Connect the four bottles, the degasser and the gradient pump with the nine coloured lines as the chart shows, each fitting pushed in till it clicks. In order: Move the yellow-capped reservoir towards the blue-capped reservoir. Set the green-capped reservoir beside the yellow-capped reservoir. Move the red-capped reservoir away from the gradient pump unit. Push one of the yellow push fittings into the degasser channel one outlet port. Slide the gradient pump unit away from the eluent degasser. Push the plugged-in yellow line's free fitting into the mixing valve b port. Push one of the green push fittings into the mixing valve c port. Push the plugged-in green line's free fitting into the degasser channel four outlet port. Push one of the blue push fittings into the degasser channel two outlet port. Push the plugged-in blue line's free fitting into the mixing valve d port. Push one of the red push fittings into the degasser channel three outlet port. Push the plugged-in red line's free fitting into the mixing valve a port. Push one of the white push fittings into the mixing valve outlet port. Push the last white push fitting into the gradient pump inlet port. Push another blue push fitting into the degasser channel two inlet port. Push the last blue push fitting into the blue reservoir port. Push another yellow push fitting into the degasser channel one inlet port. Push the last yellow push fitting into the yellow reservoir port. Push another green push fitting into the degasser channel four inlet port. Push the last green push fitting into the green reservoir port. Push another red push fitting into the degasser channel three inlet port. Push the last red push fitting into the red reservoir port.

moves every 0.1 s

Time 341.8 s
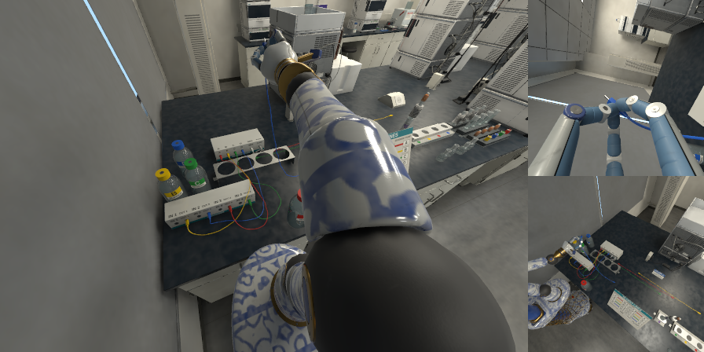C549 R497537393470498596469595493001t500496639i510502643m489502643e515533254

R464545473485500489500
R467543475486500490500
R469540476487499491500
R472536479489499492500
R474536481489499493500
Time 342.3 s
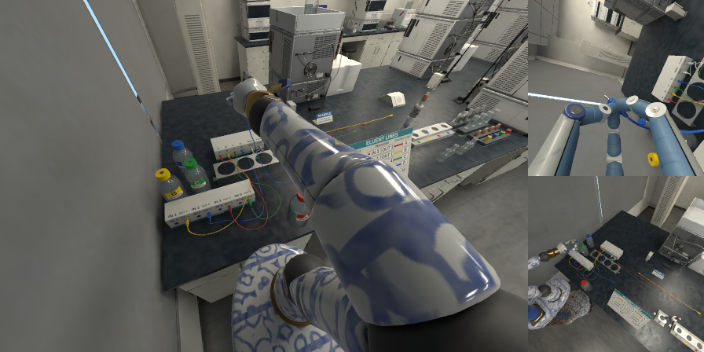C549 R481558380472523593486595472001t500496639i510502643m489502643e525535246

R471541479488498492500
R468547475487498492500
R468549473488498492500
R468551474488498492500
R470553475488498492500
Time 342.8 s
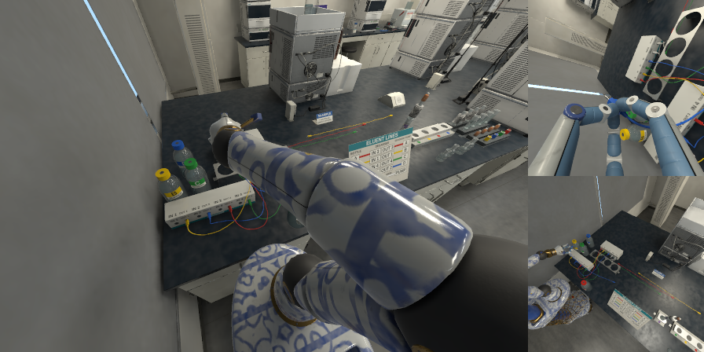C549 R465584366474546585500588452001t500496639i510502643m489502643e531533251

R471554476488497493500
R473555476489497494500
R475556477490498494500
R476557478490498494500
R476558479490497495500
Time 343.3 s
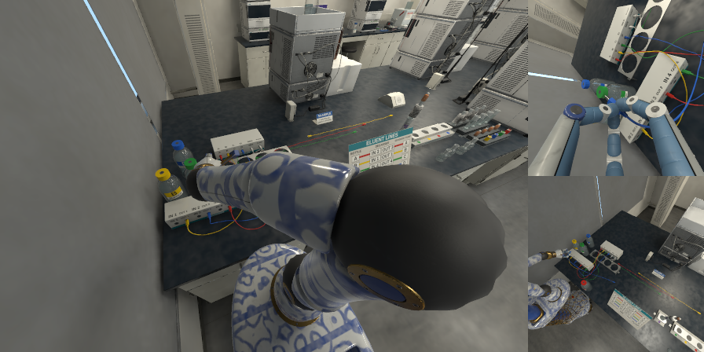C549 R451614354478564574512577437001t500496639i510502643m489502643e522531264

R477558479491497495500
R479558480492497495500
R479559481492497496500
R479560482493498497500
R479560483494498498500
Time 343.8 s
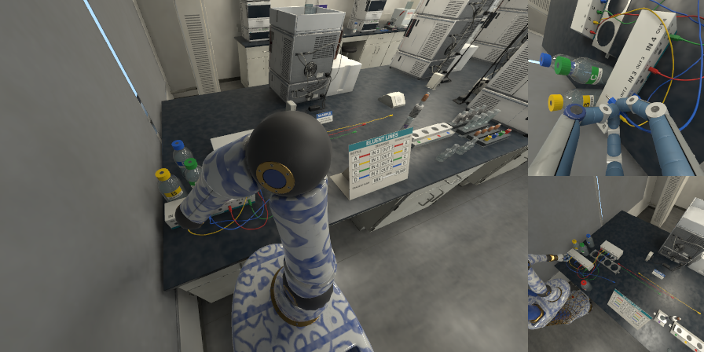C549 R440646343481574564521567429000t500497638i510502643m489502643e504534289

R479560484495498498500
R479560486495499498500
R479560488496499499500
R481555492
R483547497
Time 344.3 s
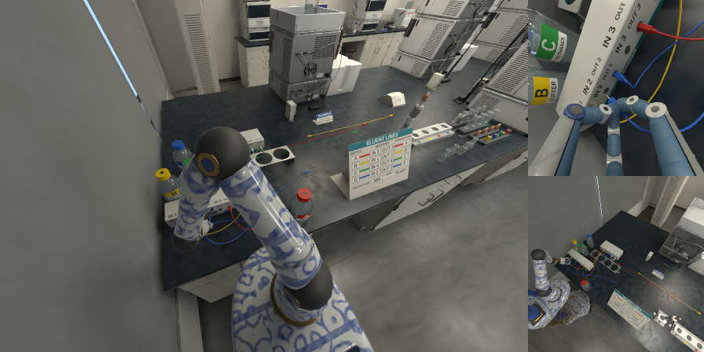C549 R430677337482579559524562425000t500497638i510502643m489502643e479552309

R486536503
R489525508
R492515509
R495508508
R498503505
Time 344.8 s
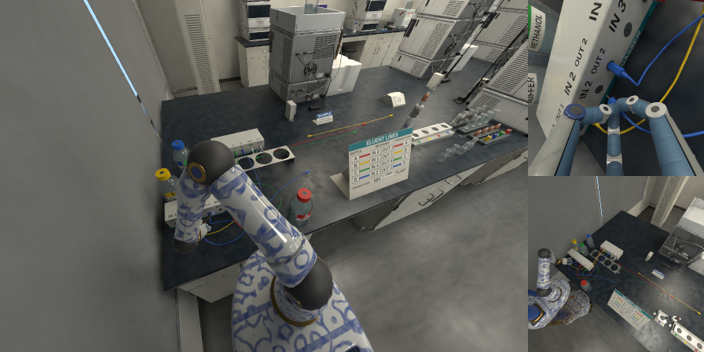C549 R425687340482579559524562425000t500497638i510502643m489502643e470564315

hold
R500500500
hold
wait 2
R500499503502498501500
R500498505504497501500
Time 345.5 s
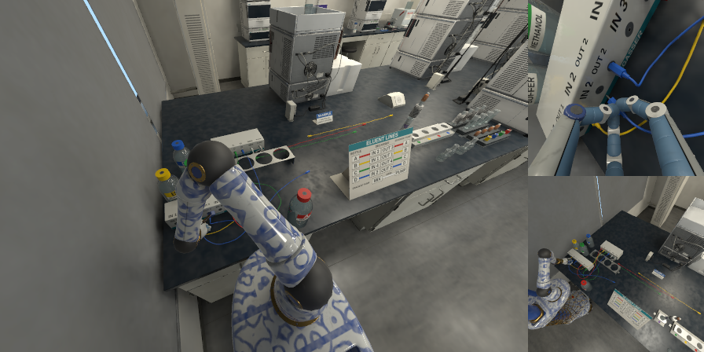C549 R425687340481578560524563426000t500497638i510502643m489502643e470565316

R501498505504496502500
R500499504504496502500
R499500504
R498501504
R498502504
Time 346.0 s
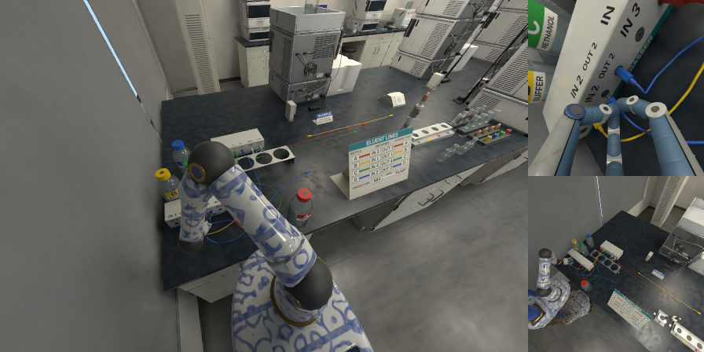C549 R424687343476574563526567431000t500497638i510502643m489502643e470566317

R498502503
R498501503
R499499503
hold
hold
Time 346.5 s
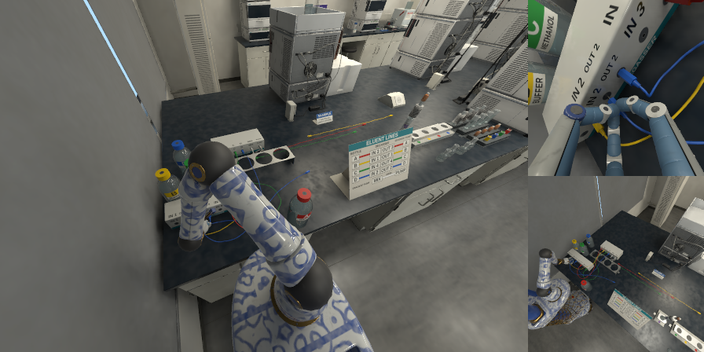C549 R424687344476574563526567430000t500497638i510503643m489502643e470566317

R500500501
hold
hold
R499500503
R498500506
